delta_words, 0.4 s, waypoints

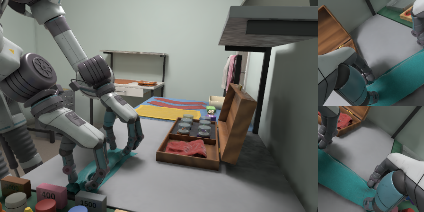R -163 285 472, -4 100 1, 98 4 -17, 28, tips 21 34 153, 30 82 154, 6 82 155. L -106 281 655, -4 100 0, -96 -4 29, 28, tips 21 -34 153, 30 -83 154, 6 -82 154. Camera 1096, 1 22 98, 100 -6 0

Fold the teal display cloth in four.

R left 4 down 3 away 1 tipleft 1 open 1t500500500i500500500m500500500 L left 7 down 4 away 2 tipleft 1 open 1t500500500i500500500m500500500
